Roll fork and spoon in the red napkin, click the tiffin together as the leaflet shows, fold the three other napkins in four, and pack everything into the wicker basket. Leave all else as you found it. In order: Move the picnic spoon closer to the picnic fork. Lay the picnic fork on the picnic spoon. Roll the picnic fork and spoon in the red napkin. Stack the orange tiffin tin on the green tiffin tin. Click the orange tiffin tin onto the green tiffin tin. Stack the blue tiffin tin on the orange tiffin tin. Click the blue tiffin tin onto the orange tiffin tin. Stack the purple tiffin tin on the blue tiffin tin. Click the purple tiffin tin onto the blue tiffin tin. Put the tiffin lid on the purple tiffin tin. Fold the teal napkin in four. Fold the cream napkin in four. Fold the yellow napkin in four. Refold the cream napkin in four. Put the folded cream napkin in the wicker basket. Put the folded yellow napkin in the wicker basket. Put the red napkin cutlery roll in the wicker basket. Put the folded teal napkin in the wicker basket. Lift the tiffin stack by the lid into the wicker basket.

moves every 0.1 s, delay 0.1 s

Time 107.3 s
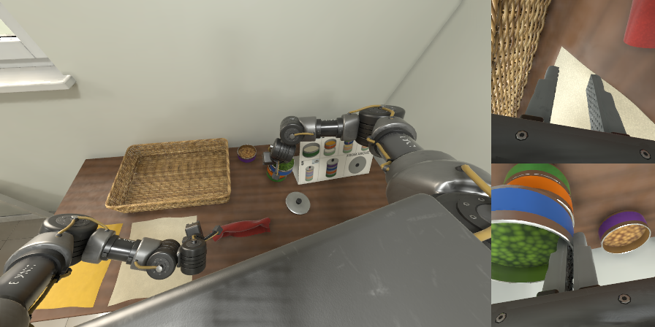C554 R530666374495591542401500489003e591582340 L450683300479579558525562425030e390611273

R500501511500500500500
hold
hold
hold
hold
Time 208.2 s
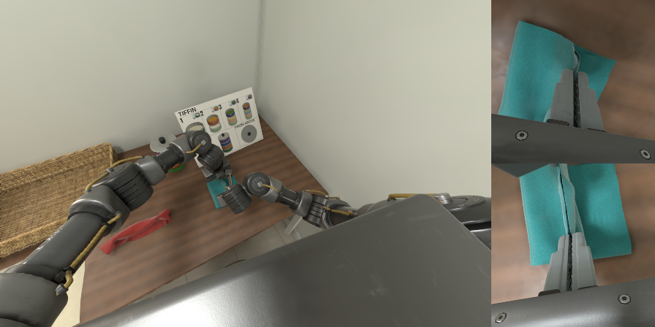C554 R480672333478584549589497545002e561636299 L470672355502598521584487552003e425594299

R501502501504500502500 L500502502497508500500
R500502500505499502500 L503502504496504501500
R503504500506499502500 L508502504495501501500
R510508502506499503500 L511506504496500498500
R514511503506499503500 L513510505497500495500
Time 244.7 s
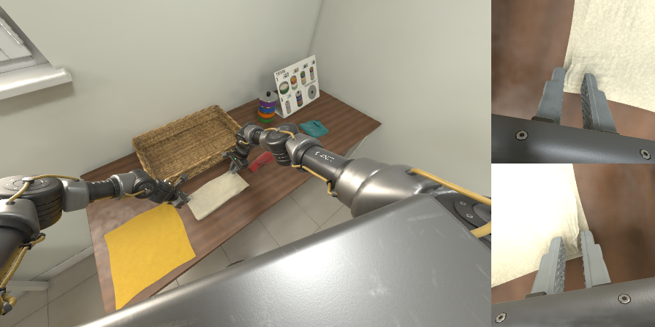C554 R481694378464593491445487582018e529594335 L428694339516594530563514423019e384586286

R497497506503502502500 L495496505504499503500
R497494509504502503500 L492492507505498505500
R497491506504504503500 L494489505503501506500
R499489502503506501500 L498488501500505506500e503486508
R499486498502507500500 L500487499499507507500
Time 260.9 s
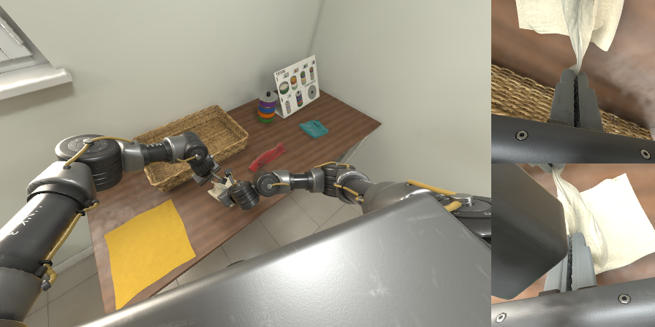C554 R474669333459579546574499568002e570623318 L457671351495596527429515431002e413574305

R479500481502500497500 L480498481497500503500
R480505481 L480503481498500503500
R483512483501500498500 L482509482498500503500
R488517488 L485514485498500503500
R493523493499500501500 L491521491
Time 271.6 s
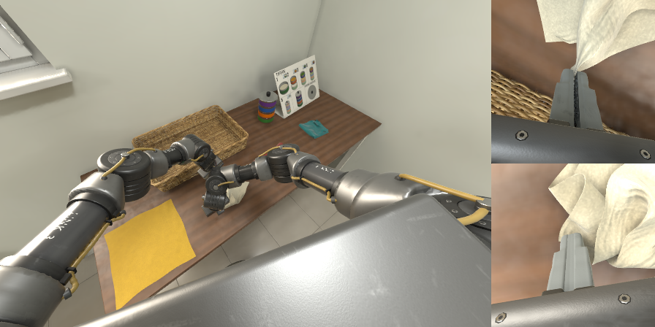C554 R464696326486597522581498559000e531607328 L462684367506596527431523432002e429585304

R500490499
R500491501
hold
hold
hold
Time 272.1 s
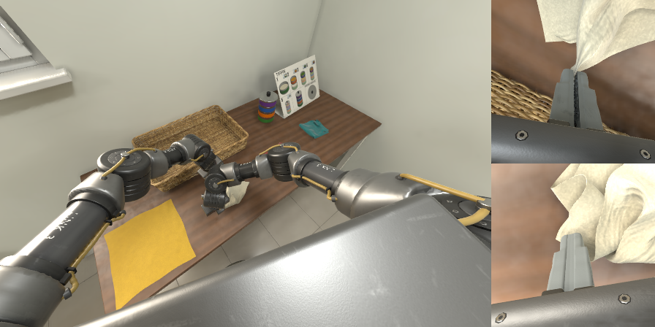C554 R465694326486597521581499559000e531606328 L462684366506596526431523432002e429585304

Re503505497 L501500501
Re508516491
Re512524485
Re512526481
Re511525479
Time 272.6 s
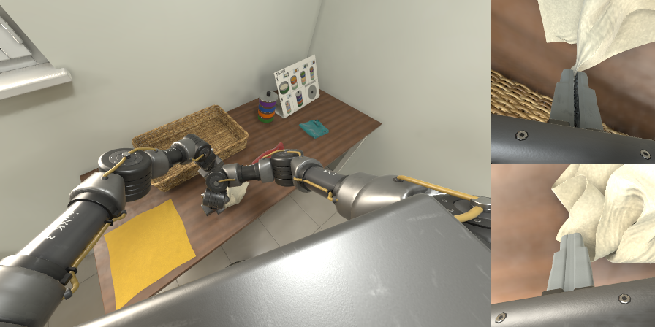C554 R465693326486597521581499559000e534612325 L463684367506596526431523432002e430585304

Re509524478
Re508523477
Re507522475
Re506521474
Re505519474 L500500499
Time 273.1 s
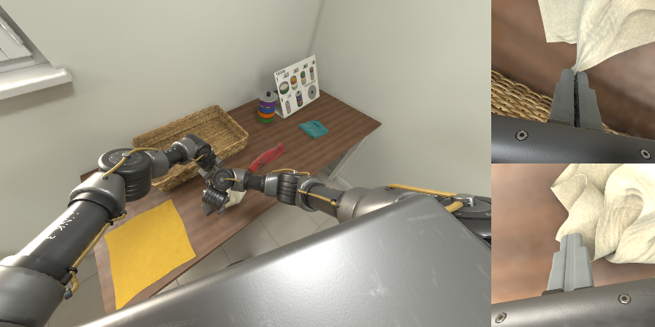C554 R465694326486597521581499559000e539625313 L462684367506596527431523432002e430585304

Re504518475
Re504516475
R498499499500500499538e498512479 L499500500
R497499498498500497500e488504486
R497500498496500495500
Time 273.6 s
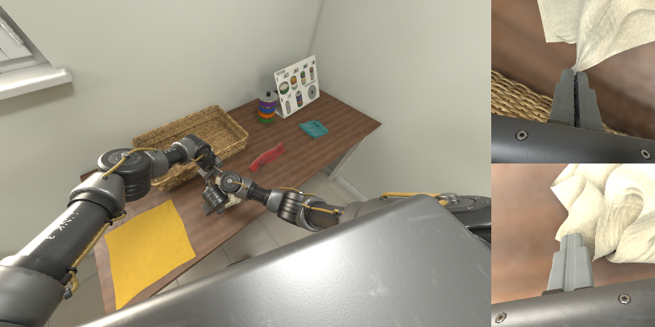C554 R464693326487597521581498559000e539633300 L462684367506596527431523432002e429585304

R496500498495500494500
R496500498495500494500 L500500500
R497499497495500494500
R497499497495501495500
R497500497495501495500
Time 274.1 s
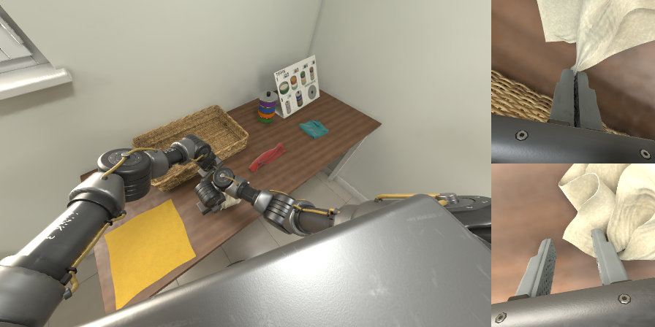C554 R463694325497599512580495559038e528631296 L462684366506596526431523432002e430585304

R498500497496500495500e483490505
hold
R499499500
hold
hold
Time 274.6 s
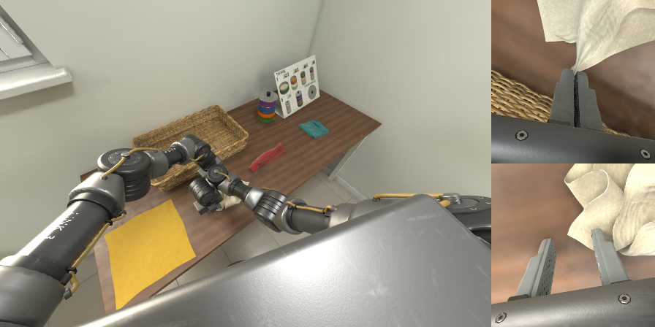C554 R462693324503600506580494559038e522628297 L462684366506596526431523432002e430585304

R500506501
R500511502
R501508502
hold
R500500500
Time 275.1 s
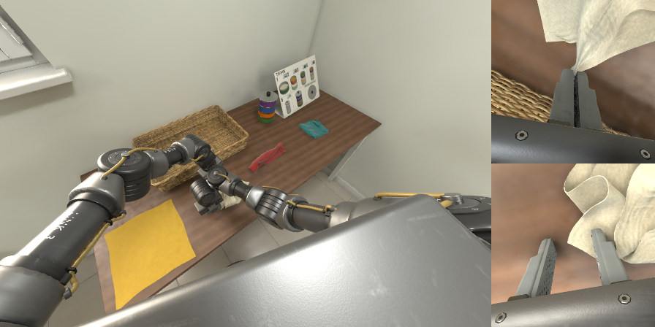C554 R462696324503600506580494559038e523628299 L462684366506596527431523432002e430585304

hold
hold
R500502500
R500503500
R500503500
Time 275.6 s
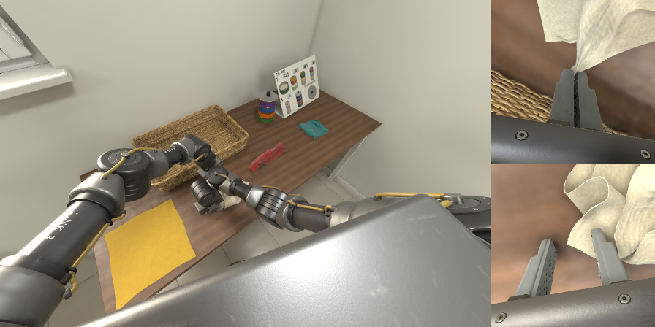C554 R462697324503600506580494559038e523628299 L462684367506596527431523432002e430585304

R500503500
hold
hold
hold
hold
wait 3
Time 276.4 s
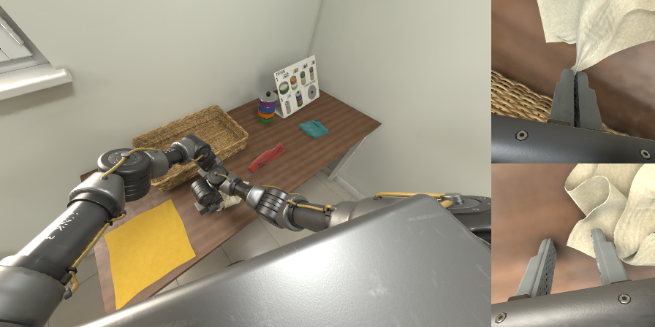C554 R461697325502600506580495559038e523627300 L462684367506596527431523432002e429585304

R501503500501500499493
R502503501
R503503502
R505502503500500499493
R507502504 L501500501
R507502504501501500493
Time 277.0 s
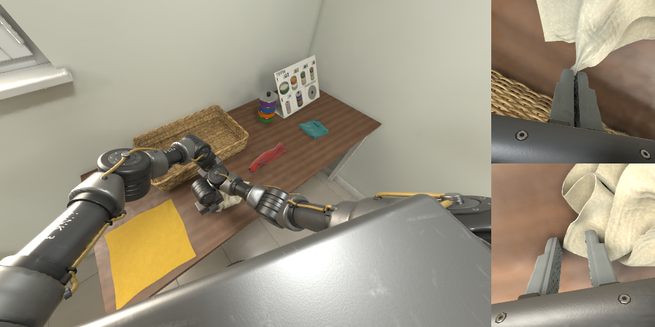C554 R463697325503600506580495560026e524628300 L462684367506596527431523432002e430585304

R506503504
R505503503501500499493
R506503504
R505503504500500499496
R506503504
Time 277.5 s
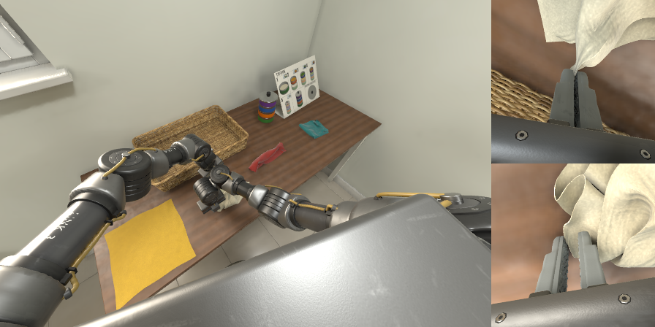C554 R464697327502600506580494559007e525628300 L462684367506596527431523432002e430585304

R504503503500500500497
R504503502
R502503500 L499500500
hold
R501503500500500499497
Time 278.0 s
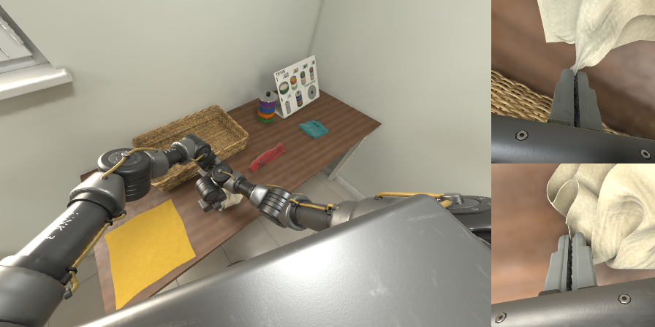C554 R465697327502600506581494559002e526628301 L462684367506596527431523432002e430585304

hold
hold
R502500499503497502504 L499499500500499500500
R503498499506494505500 L498496500
R503495500507492507500 L497493501500498500500
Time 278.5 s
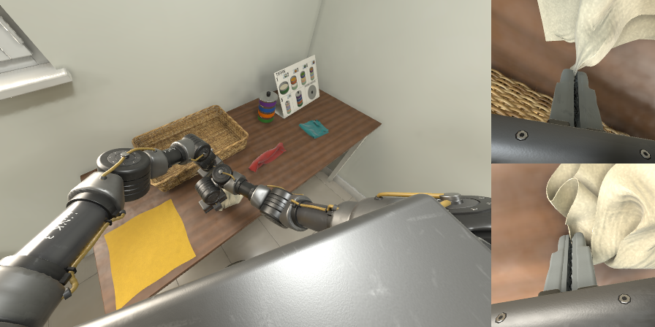C554 R466697327501600509579494561002e527629300 L462684366506596527431523431002e430585304

R503492499508490508500 L497492500501497501500
R503490499510490509500 L496492500501497501500
R502490498510490509500 L496492500500497501500
R502491498509490509500 L496492501500497501500
R503491499509489509500 L497492500501497500500
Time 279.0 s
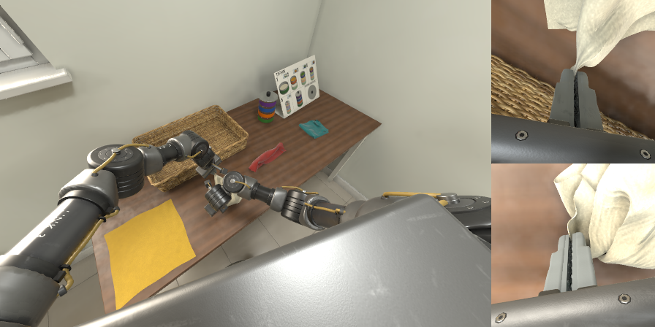C554 R467692327483595524568493573002e543633302 L460679367503596528434523428002e426583304

R503490499509489509500 L496492500501497500500
R502490498509489509500 L496492500501497501500
R502490498510489509500 L496492500500497501500
R503490498509490509500 L496492500500497501500
R503492498507492507500 L496493500
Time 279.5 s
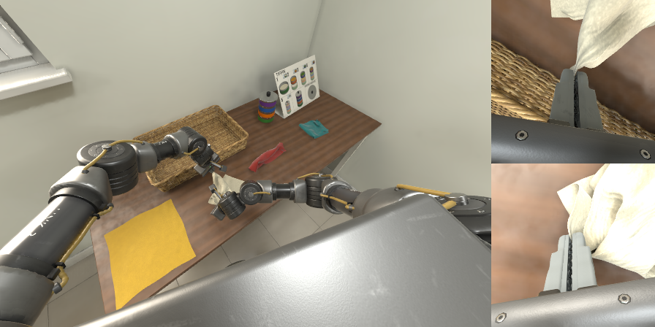C554 R468687326462586535553489584002e562627313 L458675367500596529438523425002e423580305

R503494499505494505500e512485516 L498495500501499500500
R501497500503497503500
hold
R499500499
L500500500
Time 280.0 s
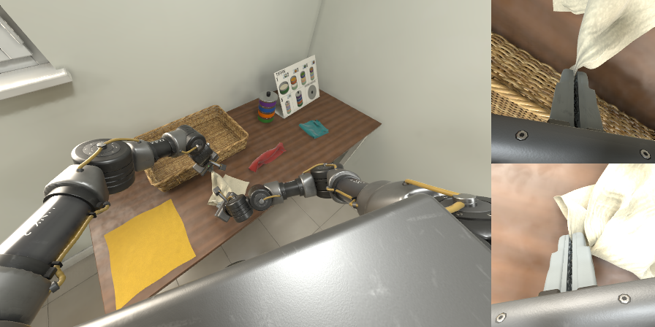C554 R469685325454581538548487587002e568621320 L457673367500595530439523424002e422579305

hold
hold
Re494490512
Re487479522 Le502497501
Re483474525
Re480474524
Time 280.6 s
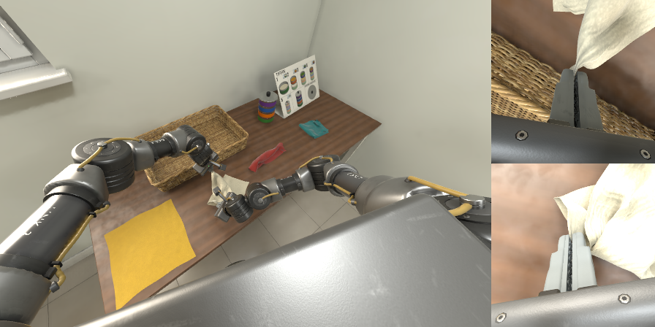C554 R469685325454580538548487587002e565617325 L457674367500595530439523424002e422578305

Re478474522
Re476473520
Re474472517
Re476475513
hold
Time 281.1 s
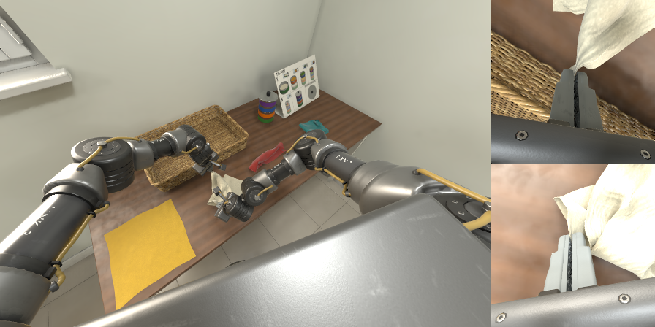C554 R469685325454580538548487587002e553602336 L457673367500595530439523424002e422578305

hold
hold
hold
R501498500502496498500 L498498500500498500500
R502495501505492497500e495489506 L495496500501497499500
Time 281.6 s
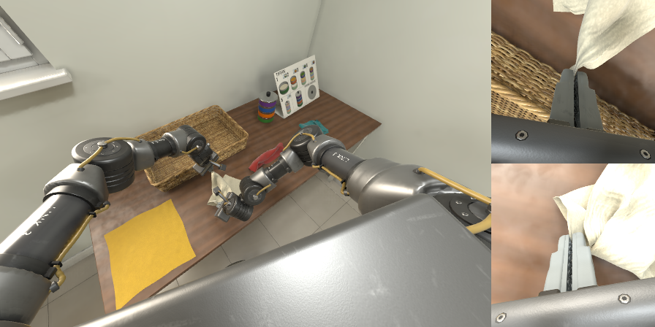C554 R469685325454581538548487587002e550599338 L457673367499595530439523424002e422578305

R503492501507489495500 L494494500502496499500
R504491502509487494500 L493493499502495498500
R504490503509485494500e499487506 L493492499502494498500
R505490502509485494500e505491505 L493492499502494498500
R505490503509486494500e508495503 L494493499502495498500
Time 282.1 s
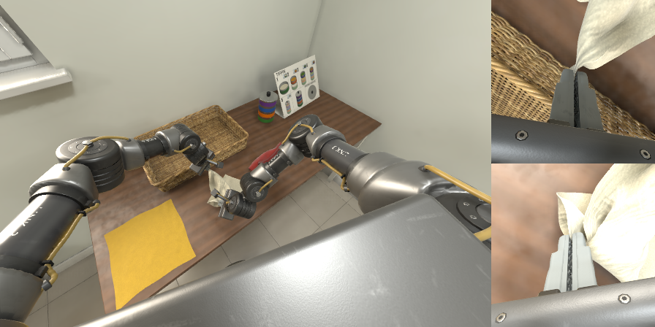C554 R471680326453580538524470592002e548592341 L454670367499594533447528420002e417577305

R504490503510485494500e508495503 L493493499502495498500
R503490504510485494500e508495503 L493493499502494498500
R503491504509486494500e509495504 L492493499502494498500
R503491504509486494500e509496503 L493493498502495498500
R503491504509485494500e508494503 L493493498502495498500
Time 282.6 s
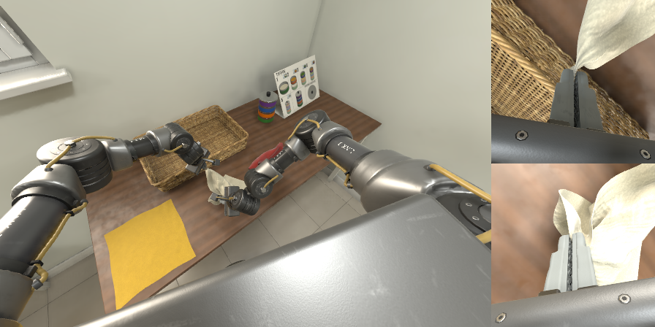C554 R473675328452578539495453588002e552589343 L450666366499593536457533416002e410575303

R504490504509485494500e505489505 L493493498502494498500
R504490505509485494500e505490504 L494492498502494498500
R503490505509485494500e508493503 L494493498502495499500
R502491505509485495500e510495502 L494493498502495499500
R503491505509486495500e510495502 L494493498502494498500
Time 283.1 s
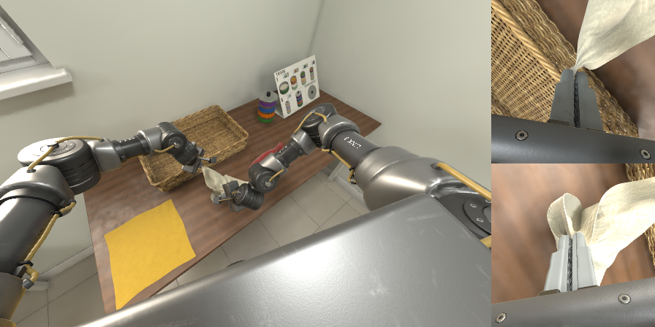C554 R475670331450577539466441573002e556585345 L446662365498592540466537413002e404574302

R503490505510486494500e507493503 L494493498502494498500
R503490505510486494500e507492503 L495493497502495498500
R503491506509485494500e509493502 L494493497502495498500
R503491506509485494500e506490503 L495493497502494498500
R503491506509486494500e502487504 L496494496502494498500
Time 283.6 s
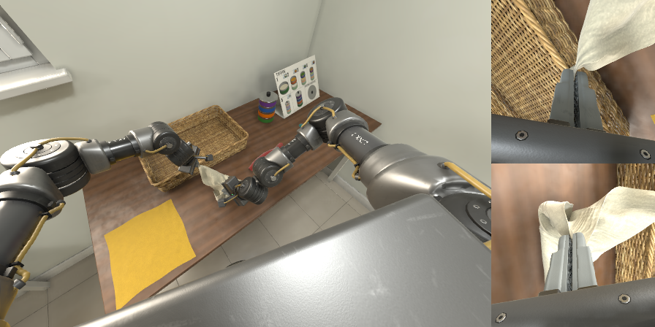C554 R477665334447576538442435549002e561581346 L443658364497590543477541412002e399573300

R504491506509486493500e503489503 L496493496502495498500
R503490507509486492500e505492502 L496494496502495498500
R503490509510486492500 L496494496502495497500
R503491509510487492500 L495494495502495497500
R502491510509487492500 L495494495502495497500
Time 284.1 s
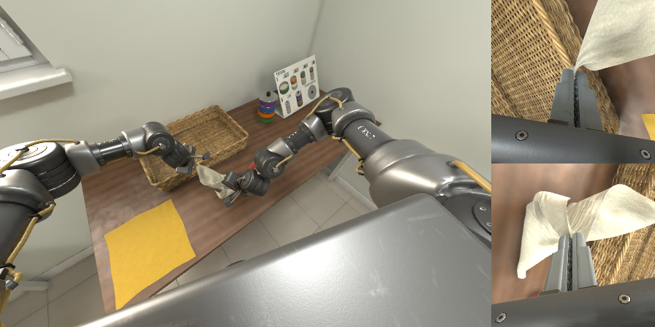C554 R479660338448577538424438520002e563575348 L441655362497589546488545412002e394573298

R501491510509486492500 L496494496502495497500
R502491511510486492500e501488502 L496494496502495498500
R502490511510487492500e504492502 L496494495502495498500
R503491512509487493500 L496494496502494497500
R502491512509486493500 L496494495502494497500
